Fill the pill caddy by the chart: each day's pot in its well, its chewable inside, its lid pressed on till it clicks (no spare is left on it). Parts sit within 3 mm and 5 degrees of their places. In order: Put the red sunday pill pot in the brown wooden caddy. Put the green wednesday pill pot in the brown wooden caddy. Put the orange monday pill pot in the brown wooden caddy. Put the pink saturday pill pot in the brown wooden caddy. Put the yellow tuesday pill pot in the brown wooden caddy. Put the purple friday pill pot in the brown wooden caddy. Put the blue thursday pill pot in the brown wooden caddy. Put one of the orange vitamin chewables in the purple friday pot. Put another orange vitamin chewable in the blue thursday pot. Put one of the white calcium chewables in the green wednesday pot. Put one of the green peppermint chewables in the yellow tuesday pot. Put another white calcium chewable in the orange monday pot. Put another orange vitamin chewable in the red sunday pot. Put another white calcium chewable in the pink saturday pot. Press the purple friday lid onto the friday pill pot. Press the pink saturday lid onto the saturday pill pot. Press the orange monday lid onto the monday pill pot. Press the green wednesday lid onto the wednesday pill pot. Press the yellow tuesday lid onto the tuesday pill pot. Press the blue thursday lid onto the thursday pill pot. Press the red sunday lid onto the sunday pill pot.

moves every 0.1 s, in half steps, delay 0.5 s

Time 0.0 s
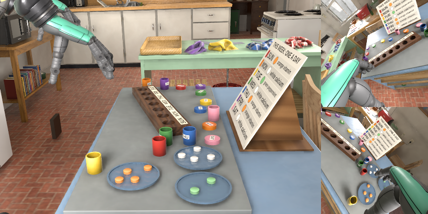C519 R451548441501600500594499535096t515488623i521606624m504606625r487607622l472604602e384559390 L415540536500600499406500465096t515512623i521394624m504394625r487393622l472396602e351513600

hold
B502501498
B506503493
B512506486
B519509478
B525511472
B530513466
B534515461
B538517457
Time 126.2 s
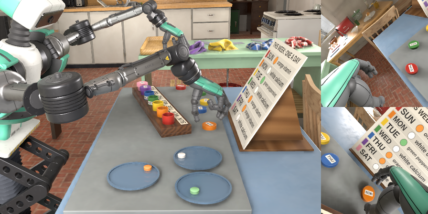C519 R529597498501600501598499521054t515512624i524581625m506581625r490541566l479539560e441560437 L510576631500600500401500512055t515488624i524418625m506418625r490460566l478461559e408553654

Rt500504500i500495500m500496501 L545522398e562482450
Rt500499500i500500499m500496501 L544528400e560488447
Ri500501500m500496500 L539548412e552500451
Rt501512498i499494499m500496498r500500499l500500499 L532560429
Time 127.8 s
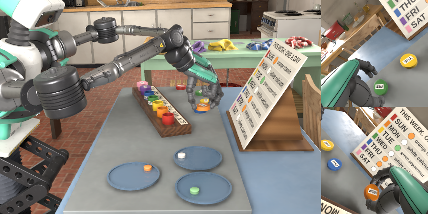C519 R523586500501600501598499521035t515521624i524570625m506571625r490540561l479540555e440556435 L532598581500600500401500512055t515488624i524418625m506418625r490460566l478461559e438550633

R472508506i497483495r499501499l500501499
R490504503
hold
hold
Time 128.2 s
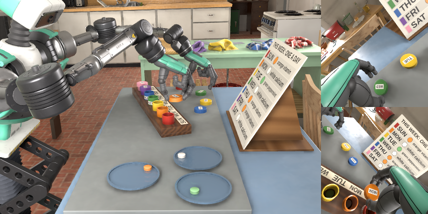C519 R503582505501600501598499521034t515521624i525570625m505571625r490541557l479540552e434554428 L532598581500600499401500512055t515488624i524418625m506418625r490460566l478461559e438550634

R500508500508500503500e493502493
R500518500516500505500
R498522500521500506500
R498522500520500504500
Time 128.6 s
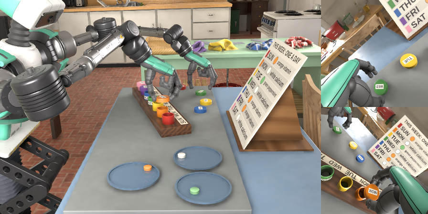C519 R496583507500600501598499521034t515522624i524570626m505571625r490542556l478541551e433554427 L532598581500600499401500512055t515488624i524418625m506418625r490460566l478461559e438550634

R500520500522500504500
R500518500520500504500
R498510502512502503500
R497502506
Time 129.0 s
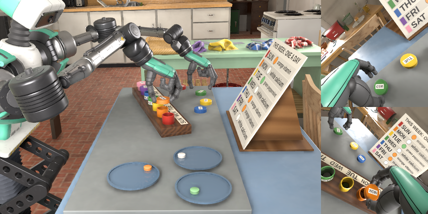C519 R496585507498600506598500521034t515521624i524570626m505571625r490542556l478541551e432555425 L532598581500600499401500512055t515488624i524418625m506418625r490460566l478461559e438550634

R499500506502500500500
R499500506498500500500
R498502504490500499500
R499504506480500496500
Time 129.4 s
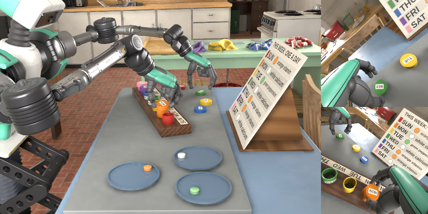C519 R496589508495598521598500522034t515521624i524570626m505571625r490542556l478541551e429560422 L532598581500600499401500512055t515488624i524418625m506418625r490460566l478461559e438550634

R499506506473500492500
R498506504471500492500
R498504502482500496500
hold
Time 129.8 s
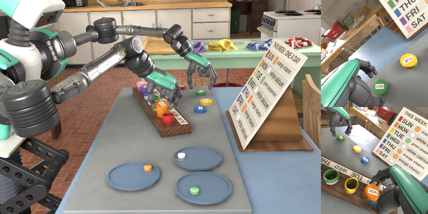C519 R495590509495597523598500521034t515521624i524570626m505571625r490542556l478541551e429560422 L532598581500600500401500512055t515488624i524418625m506418625r490460566l478461559e438550634

hold
hold
R500506498
R502514498
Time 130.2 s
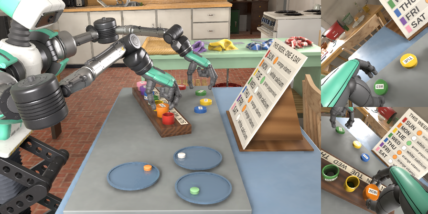C519 R495591509499600506598500521034t515521624i524570626m505571625r490542556l478541551e433558426 L532598581500600500401500512055t515488624i524418625m506418625r490460566l478461559e438550634

R502518498
R500518498
hold
hold
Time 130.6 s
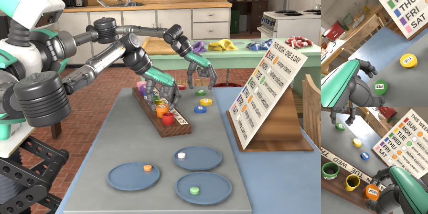C519 R495591509499600503598500521034t515521624i524570626m505571625r490542556l478541551e434557427 L532598581500600500401500512055t515488624i524418625m506418625r490460566l478461559e438550634

hold
R500516498498500502500
R500514498t502523494i498487497m501491497r500501500e500494502 L502502500t500497500i500503500m500503500
R500506498t501508499i499496499m500497499 L502516500t500495500i500505500m500505500
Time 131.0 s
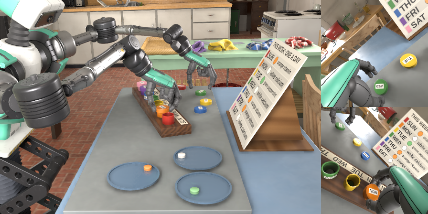C519 R495593509500600503598499521034t515522624i524570625m505570624r490542556l478541551e433558427 L532597581500600499401500512055t515488624i524418625m506418625r490460566l478461559e438550634

R500498498t500499500i500501500m500501500r500499500 L502530502500502500500i500505500
R500498500t500499500i500501500r500499500 L502528502t500496500i500505500m500505500
Rt500499500i500501500m500501500 L502514500t500496500i500505500m500505500
Rt500499500i500502500m500502500 Lt500496500i500505500m500505500
R498496498t500495500i500506500m500506500r500500501l500499501 L498500500t500496500i500505500m500505500
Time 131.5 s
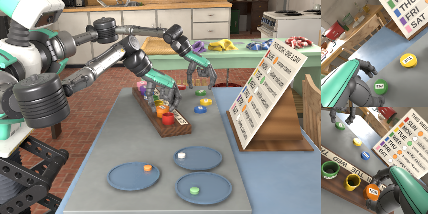C519 R495593509500600503598499521034t515521624i524570625m506570624r490542556l478541551e433558427 L532598581500600499401500512054t515488624i524419625m506419625r490460566l478461559e438550633

R497478494t500491500i499510500m500511501r500498503l500499503 Lt500499500i500505500m500505500
R493456485t500493500m500508501r500499506l500499503 Li500501500m500501500
R478450454t500497500r500499504l501499506 Lt501487498i499505499m500505498r500499498l501500499
R463456423i500501500m501500500r500500503l500500504 Lt502474493i499509497m500509496r500500497l501500497
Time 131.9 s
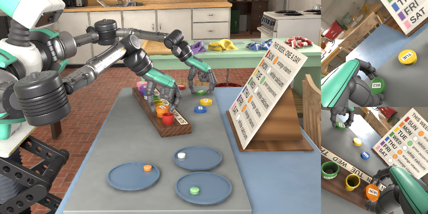C519 R496593509499600503598500521038t515519624i524572625m506572624r490541556l478541551e433557427 L532603582500600499401500512042t515482624i524425625m506425625r490460566l478461559e438552634

R454468406498500500500r500500502l500500502 Lt503467490i498514496m500514495
R451476402r500500502l500500502 L500492498r500500497
R451480402r500500502 L498456498i498516496m499516495r500500497l500500498
R453480400r500500502 L491420493l500500498e496466496
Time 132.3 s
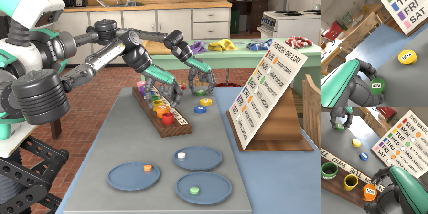C519 R495588508499600503598500521055t515512624i524581625m506581625r490540559l478540553e433555426 L532603582500600499401500512038t515482625i524429626m506429626r490460566l478461559e438552634

R451482400r500500502l501500501e398502457 L470410473t502470490r500500497l500500498
R451482400498500500500r500500502 L446428450t502469490r500500497l500499498
R451482400 L428452436
R451484402l500499501 L420474429r499499498l500499498
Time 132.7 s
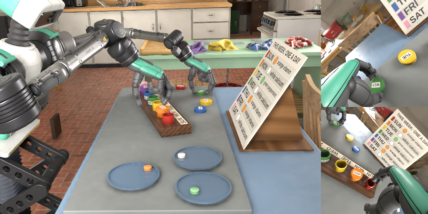C519 R486581490500600502598500521055t515511624i524582625m506582625r490540563l478540557e418556414 L532603581500600499401500512034t516478624i524429625m506428625r491460563l479461557e438552634

R454484404 L417488425
R456486409 L415490423
R466496429498500500500 L415494423r500499499l500499498e503480488
R478504452 L415494423e506476481
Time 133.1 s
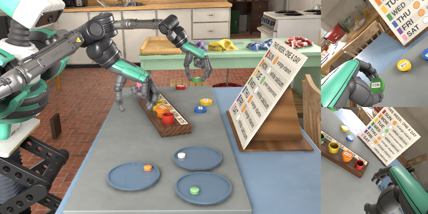C519 R476577469500600502598499521055t515511624i524582625m507582625r490540565l479540559e397557405 L526587576500600499401500512034t516478624i524429625m505429625r491460560l479460554e436545634

R490504477 L417498427e508476479
L424498430t502469490r500499499e512478475
R500500500 L441504447e512482475
L461508463
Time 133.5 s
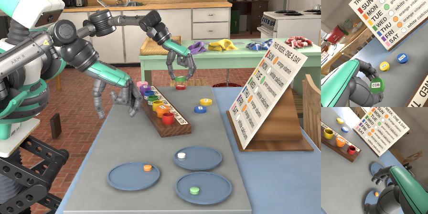C519 R466574449500600501598499521055t515511624i524582625m507582625r490540566l479539560e377560402 L509583561500600500401500512034t515479624i524430625m505429625r490459558l478459552e435542634

L480506482
hold
hold
hold
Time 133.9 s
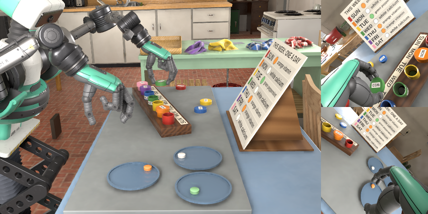C519 R463575443500600501598499521055t515511624i524582625m507582625r490540566l479539560e371561403 L492582546500600500401500512034t515479624i524430625m505429625r490458557l478458551e436537630

L500518498486500501500
L499534494474498502500
L500534498472498502500
L500522500476500502500
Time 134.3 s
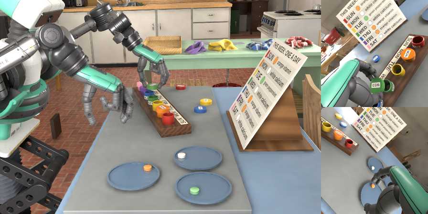C519 R463575443500600500598500521055t515511624i524582625m507582625r490540566l479539560e371561403 L487583541500600500401500512034t515478624i524430625m505429625r490458556l478458551e438535627

L500510498
L497504494
L497500494
L499500494
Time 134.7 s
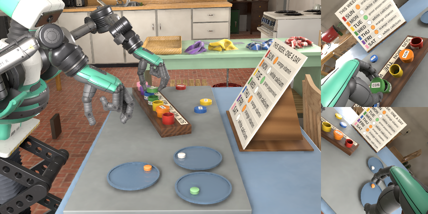C519 R463575443500600500598500521055t515511624i524582625m507582625r490540566l479539560e371561403 L487587540499600491401500512034t515478624i524430625m505429625r490458556l478458551e437539630

L499502494510500499500
L500504496520500496500
L499506494528500496500
L499506494528500496500e519472460
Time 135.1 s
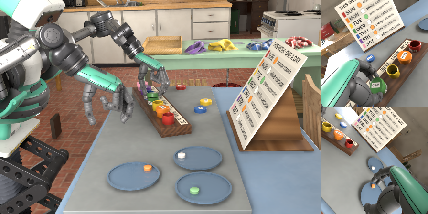C519 R463575443500600500598500521055t515511624i524582625m507582625r490540566l479539560e371561403 L487590539498598480401500512034t515478624i524430625m505429625r490458556l478458551e436543633

L498504496520500498500
hold
hold
hold
